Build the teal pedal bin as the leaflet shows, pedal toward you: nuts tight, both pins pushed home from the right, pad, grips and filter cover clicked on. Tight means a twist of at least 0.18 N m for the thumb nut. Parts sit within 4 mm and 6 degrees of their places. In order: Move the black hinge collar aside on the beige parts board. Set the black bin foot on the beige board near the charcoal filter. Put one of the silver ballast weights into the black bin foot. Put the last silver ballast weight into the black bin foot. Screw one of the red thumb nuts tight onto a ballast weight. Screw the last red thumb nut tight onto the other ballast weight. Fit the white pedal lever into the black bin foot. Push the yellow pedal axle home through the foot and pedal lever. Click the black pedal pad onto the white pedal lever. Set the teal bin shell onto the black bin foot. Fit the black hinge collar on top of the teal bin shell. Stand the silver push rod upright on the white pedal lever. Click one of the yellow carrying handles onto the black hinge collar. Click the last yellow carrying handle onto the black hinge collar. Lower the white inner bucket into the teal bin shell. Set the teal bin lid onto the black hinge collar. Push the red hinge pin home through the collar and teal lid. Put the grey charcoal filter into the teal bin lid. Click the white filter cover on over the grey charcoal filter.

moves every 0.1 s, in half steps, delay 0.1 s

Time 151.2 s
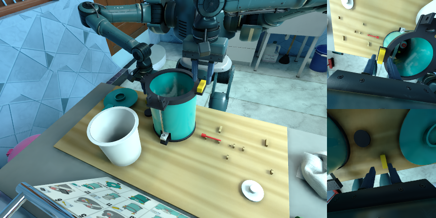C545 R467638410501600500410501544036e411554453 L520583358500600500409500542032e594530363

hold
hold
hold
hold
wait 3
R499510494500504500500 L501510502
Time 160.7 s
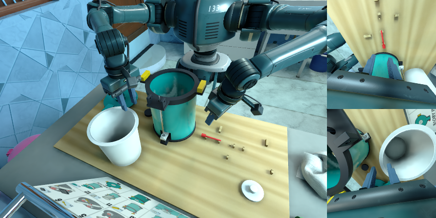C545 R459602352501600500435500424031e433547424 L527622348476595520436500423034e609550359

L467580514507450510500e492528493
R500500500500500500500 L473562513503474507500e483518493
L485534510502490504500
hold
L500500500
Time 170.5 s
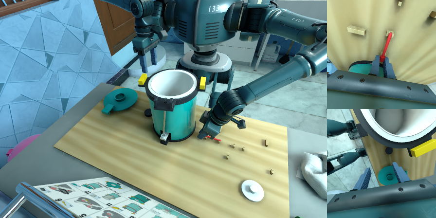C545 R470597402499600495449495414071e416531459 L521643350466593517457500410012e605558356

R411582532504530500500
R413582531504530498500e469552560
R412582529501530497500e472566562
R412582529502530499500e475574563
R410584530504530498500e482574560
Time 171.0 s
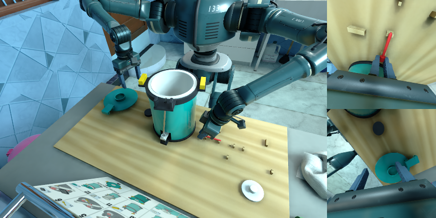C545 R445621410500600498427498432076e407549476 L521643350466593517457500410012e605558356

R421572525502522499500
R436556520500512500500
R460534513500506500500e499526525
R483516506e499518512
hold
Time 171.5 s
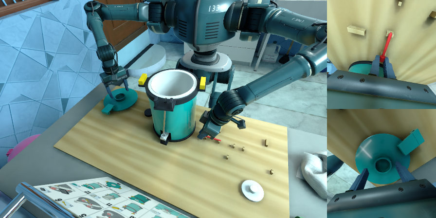C545 R428636416501600499417500444076e406559485 L521644350466593517457500410012e605558356

hold
hold
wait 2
R502498499
hold
hold
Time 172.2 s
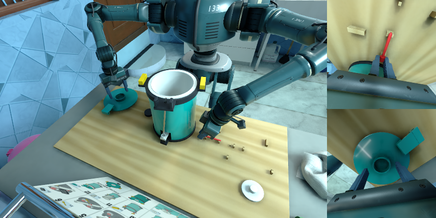C545 R428636416500600499417500444076e406559485 L521644350466593517457500410012e604558356

hold
R500512500
R500522500498500501500
R500526500
R498524501
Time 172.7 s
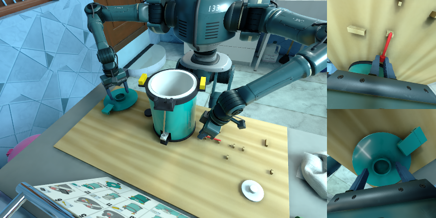C545 R428640416500600499417499444076e406560484 L521643350466593517457500410012e604558356

R499518498
R500510500
R500504500
hold
R500500500500500500460
R500500500500500500460
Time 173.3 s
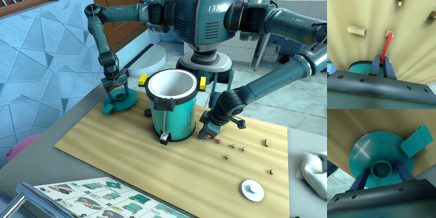C545 R428643415500600499417499444076e406561483 L521643350466593517457500410012e604558356

R500500500500500500460
R500500500500500500460
R500500500500500500460
R500500500500500500490
R500500500500500500490
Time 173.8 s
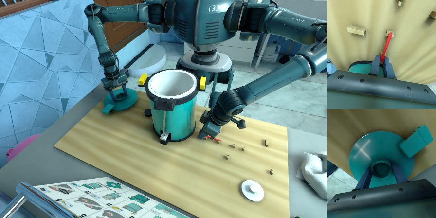C545 R428643416500600499417499444055e406561483 L521643350466593517457500410012e604558356

R500500500500500500490
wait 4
R500480500
R504454498
R513422489
R522398481
R529386473e504460476
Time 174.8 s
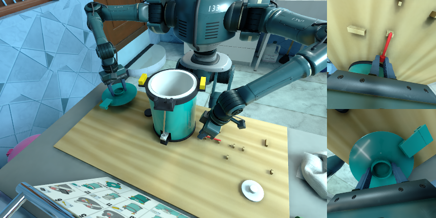C545 R431627413500600498417499444055e406557484 L521643350466593517457500410012e604558356

R535384467e506450466
R539386466
R542386462
R544388459
R550392456
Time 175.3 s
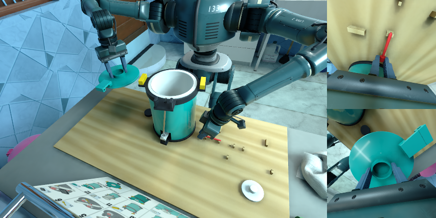C545 R442595404500600499418500443055e409544472 L521643350466593517457500410012e604558356

R562406450e533436431
R575424444e542438422
R589450437500500500500e549448414
R601472433e558460408
R605486432e564470407
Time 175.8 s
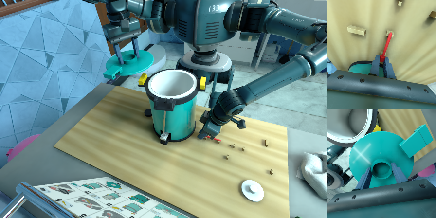C545 R465577388501600500418500443055e421529450 L521644350466593517457500410012e604558356

R607496433e569478409
R607504433e575486412
R602510435e579494420
R583518447e567504437
R558524463e547508455
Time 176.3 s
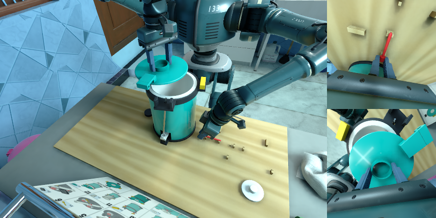C545 R493578371501600500418501443055e442526428 L521644350466593517457500410012e604558356

R528518480
hold
hold
R498500501500498500500
hold
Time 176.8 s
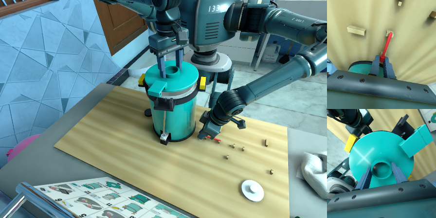C545 R497581369501600500418501443055e445526425 L521644350466593517457500410012e604558356

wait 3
R498498501
hold
hold
R500500500
hold
hold
R499504498502500499500
R500508496504500498500
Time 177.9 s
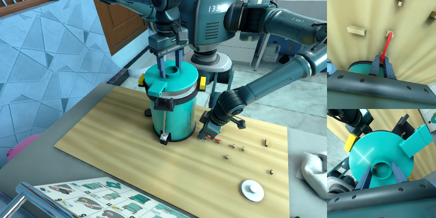C545 R497581369501600500418501442055e445527424 L521643350466593517457500410012e604558356

R500512496
R501514497
R500520500
R501524502
R501522502
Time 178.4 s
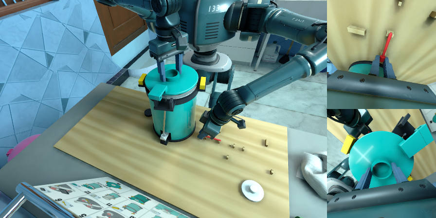C545 R497585368501600500418501443055e445528424 L521643350466593516457500410012e604558356

R503520501505498497500
hold
hold
R501504502
R501492502
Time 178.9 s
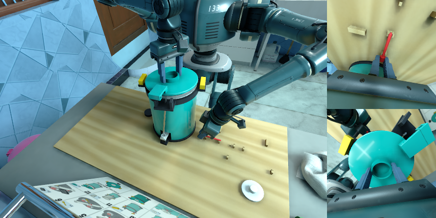C545 R497585368499600499418499443055e445528423 L521643350466593516457500410012e604558356

R503480501
R503472501
R502480499
R500492500
hold
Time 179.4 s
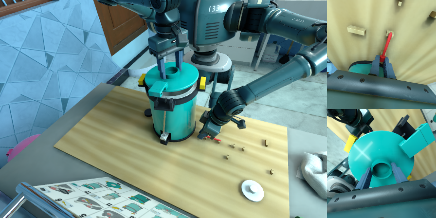C545 R497581368502600502418503442055e446527424 L521643350466593517457500410012e605558356

hold
R500506500504504505500
R500512500510508506500
R500516500507504505500
R498516501
R500520500500500500500
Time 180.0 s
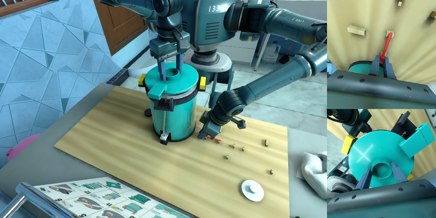C545 R497584368498600506416502445055e448528422 L521644350466593517457500410012e604558356

R500524500
R501526502
R500524504
hold
hold
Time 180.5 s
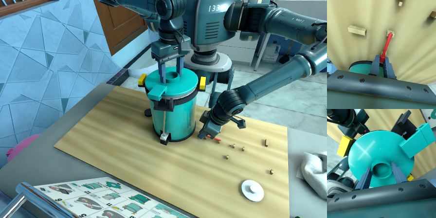C545 R497585368496600502416498446055e447528422 L521643350466593516457500410012e604558356

R499506503
R502492504
R501480502
R500474500
R500480500
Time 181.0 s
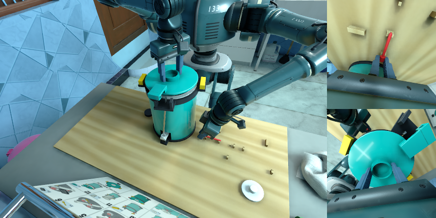C545 R497583368499600507416503445055e448528422 L521644350466593517457501410012e604558356

R501492502
hold
hold
R499504498501498502500
R501510497504496503500
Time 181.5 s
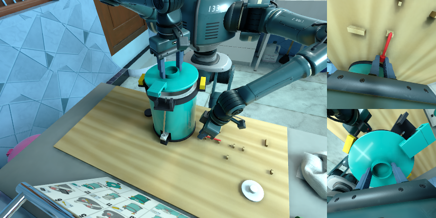C545 R497581368498600507417502445055e448528422 L521643350466593517457500410012e605558356

R502514499504498503500
R500516500
R500520500e498502501
R500524500
R499524503
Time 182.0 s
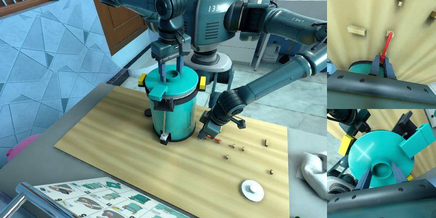C545 R497585368496600505417499444055e449528421 L521643350466593516457500410012e604558356

R500522504
hold
hold
hold
R500502504
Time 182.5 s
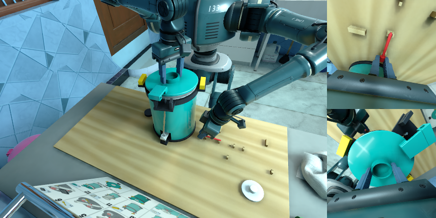C545 R497586368495600504417498444055e449528421 L521643350466593516457500410012e604558356

R500490504
R501478502
R501472502
R500480500
R500492500
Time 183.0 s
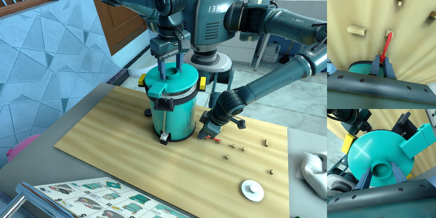C545 R497581368497600509417502444055e450527421 L521643350466593517457500410012e605558356

hold
hold
R503504501504500503500
R504510500507500505500
R503514501
R500516500
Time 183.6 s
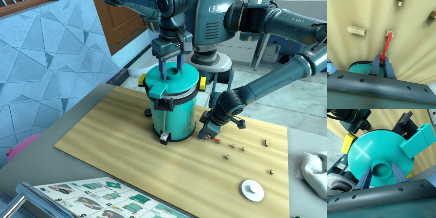C545 R497583368495599512417502444055e452528420 L521643350466593517457500410012e604558356

R500520500
R500524500
R501524502
R500520504
R499518503
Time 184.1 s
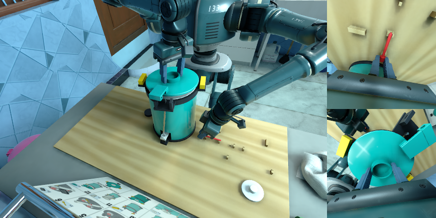C545 R497586368492599507417498444055e451528420 L521643350466593516457500410012e604558356

hold
hold
hold
R502504504
R502490504
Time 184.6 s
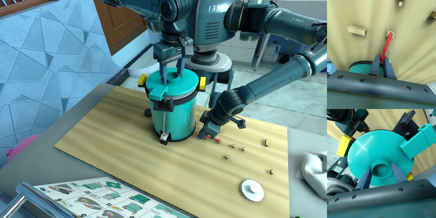C545 R497585368493599508417498444055e451528420 L521643350466593516457500410012e604558356

R499478503
R501474502
R500480500
hold
R500498500
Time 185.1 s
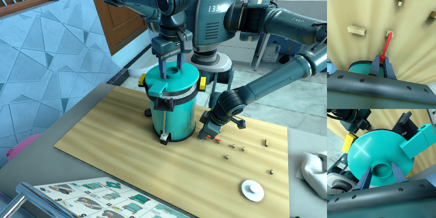C545 R497581368495599512417502444055e452528420 L521643350466593517457500410012e605558356

hold
R500500500501500502500
R499504503504500503500
R500508504507500505500
R499512503506500504500
R500516500
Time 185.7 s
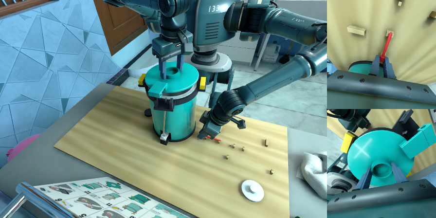C545 R497582369492599515417502444055e453528419 L521643350466593517457500410012e604558356

R498520501
R499522503
R499524503
R499522503
hold
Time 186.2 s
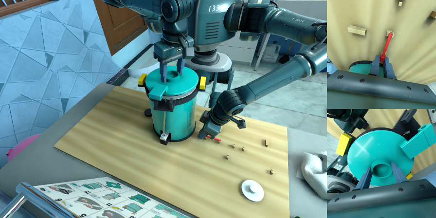C545 R497585369490599511417498444055e453528419 L521643350466593516457500410012e604558356

hold
R499506503
R499492503
R501482502
R501476502e508488503
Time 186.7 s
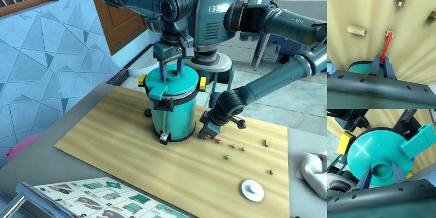C545 R497583369492598515417502444055e453529418 L521644350466593517457501410012e605558356

R500480500
hold
hold
hold
R500498500501488502500
R501498497501476502500
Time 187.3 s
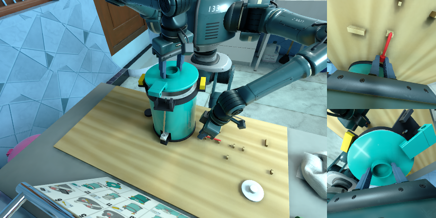C545 R497581369492598516418502443055e454527419 L521643350466593517457500410012e605558356

R501500497501472502500
R501500497501476502500
R500498500501486502500
R500498500
hold
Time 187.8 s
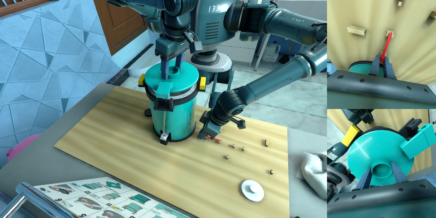C545 R497581368487598514430501428055e455528418 L521643350466593517457500410012e605558356

hold
R500508500
R500514500
R500516500
R500518500
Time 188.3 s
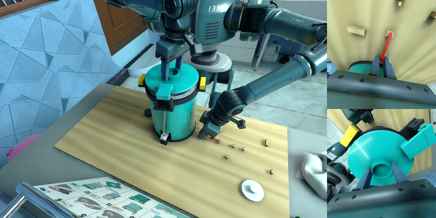C545 R497583368487598514430501428055e455529418 L521643350466593517457500410012e605558356

R500520500
R500518500
R500510500
hold
hold
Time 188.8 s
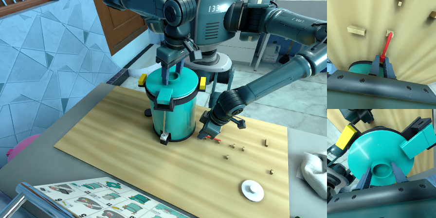C545 R497586368488598515430502428055e454530417 L521643350466593517457500410012e604558356

R500498500497500499500
R499494498
R501494497497502499500
R503498496
R502504499
R500506500
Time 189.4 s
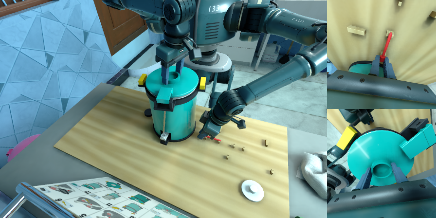C545 R497586368489598513430501429055e454530417 L521643350466593517457500410012e605558356

R500506500
hold
R500506500498504501500
R500504500498508501500
R499504503498512501500
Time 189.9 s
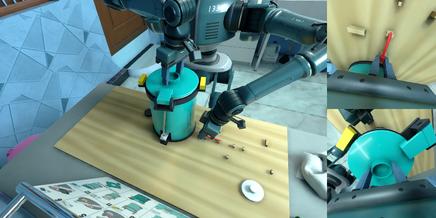C545 R497586368489598515428502430055e454530417 L521643350466593517457500410012e604558356

R499504503498514501500
R498502501498516501500
R498502501498516501500
R498502501498514501500
R498502501498512501500
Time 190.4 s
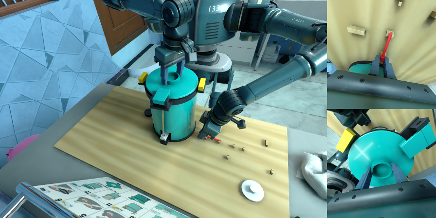C545 R497587368491598516420502440055e454530417 L521643350466593517457500410012e605558356

R498502501498510501500
R498502501500508500500
hold
R498502501
hold
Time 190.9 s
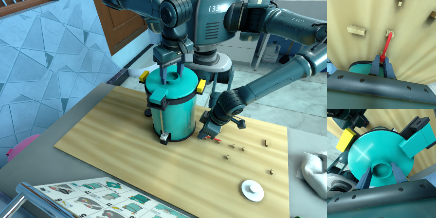C545 R497587369492598516416502445055e453530418 L521643350466593517457500410012e604558356

hold
R500500500
R501498497500500500500
R500496496
hold
R502498499497500499500
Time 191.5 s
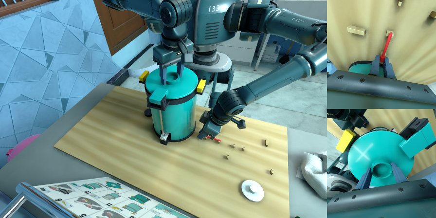C545 R497586368492598516416502445055e453530417 L521644350466593517457500410012e604558356

R502500499495502498500
R500500500495502498500
R500500500495502498500
R500500500
R500502500
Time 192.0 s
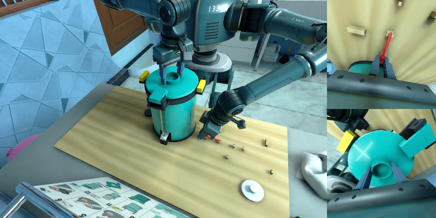C545 R497587368494599512416501446055e452530419 L521643350466593517457500410012e605558356

R500502500
hold
hold
R499498503
R498498505
R499498507
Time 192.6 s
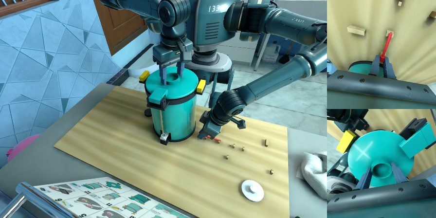C545 R497587368494599512416501446055e451530419 L521643350466593517457500410012e605558356

R499500507500502500500
hold
hold
hold
R499500498500498500500
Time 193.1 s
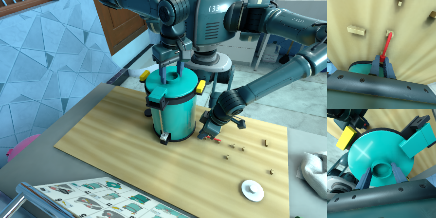C545 R497587369494599512415501447055e450530419 L521643350466593517457500410012e605558356

R499502498
hold
hold
hold
R501500502500500500509
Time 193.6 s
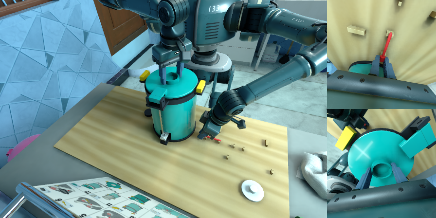C545 R497587369494599512416501446055e450530419 L521644350466593517457500410012e604558356

hold
R500500500500500500516
hold
hold
hold
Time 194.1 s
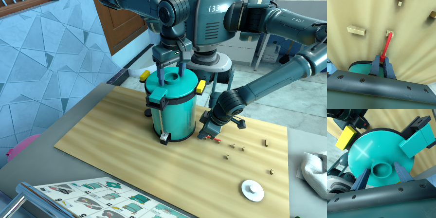C545 R497587369494599512416501446071e450530419 L521643350466593517457500410012e605558356

R500490500 L502488499
R500474500 L503466496
R492460502494496496500e489480519 L506434488497500499500
R479458508483488488500e457478541 L511402477
R466468512468480475500 L506384466496500502500
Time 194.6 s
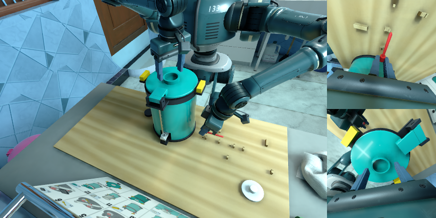C545 R495580370498600506418502443071e447526424 L523630347466593515457499410012e609552358

R454482515454470464500 L489380459495500503500
R451498519449464454492 L468382462495500503500
R453510523451462448500 L449384472495500503500
R454514524455462444500 L433390481493500503500
R457516525459462442500 L425396492493498503500e434448505
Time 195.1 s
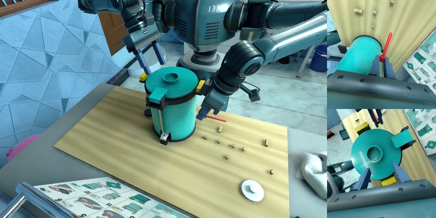C545 R482579375544584470442501419063e414545452 L513597339464593510457493410012e603541360

R458516523467468449500 L414406506493498503500
R459516522478478464500 L403416520493500503500
R471512514488488479500 L395434531493500503500
L388454539493498503500
R498502501 L381474544495498504500
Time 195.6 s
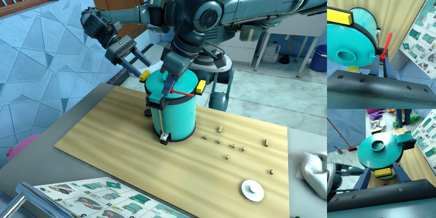C545 R473582379572561465457500410063e407561468 L486576345461592504458486410012e579529363

L379494543495500504500
L386514540495500504500
L403534534
L434546521
L470552508
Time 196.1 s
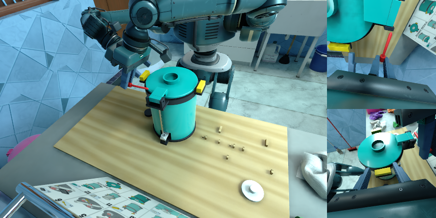C545 R473582379571561466457500410063e407561468 L458581354460591501459483411012e553533370

L494540501
L501520502
hold
hold
hold
R500510500
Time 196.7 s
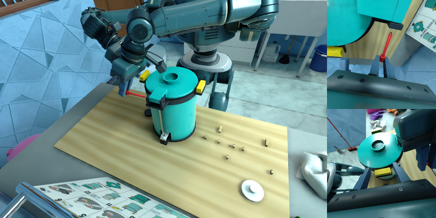C545 R473582379571561466457500410063e407561468 L457587355459591501459483411012e553535369

R500520500501500497500
R498522501
R498516501
R501512502
R500508500
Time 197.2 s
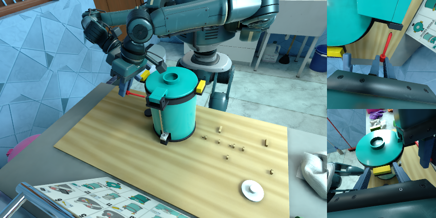C545 R473587380572560466457501410063e406563468 L457587355459591501459483411012e553535369

hold
hold
R502500499500500500460
R502500499500500500460
R500500500500500500460
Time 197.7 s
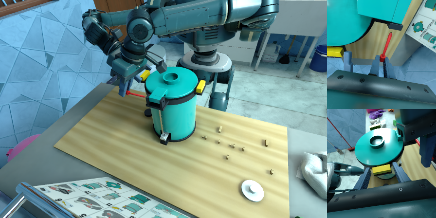C545 R473588379572560466457501410053e406564468 L457587355459591501459483411012e553535369

R500500500500500500460
R500500500500500500490
R500500500500500500490
R500500500500500500490
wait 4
L503500496
L508502494
L511502495
